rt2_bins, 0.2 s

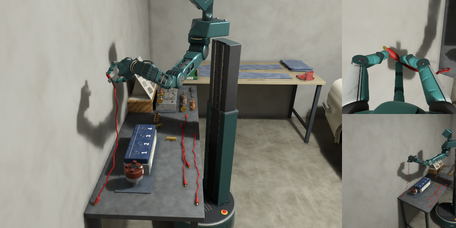R 658 169 600, 54 -63 -56, -7 62 -78, 21, tips 0 -35 152, 9 5 152, -9 5 152. Base. Camera 930 1513 1069, -36 -82 -44, -91 41 -1

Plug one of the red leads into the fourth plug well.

0 130 147 153 143 95 138 244 128 128 128 128 128 128 128 128 128 128 128 128
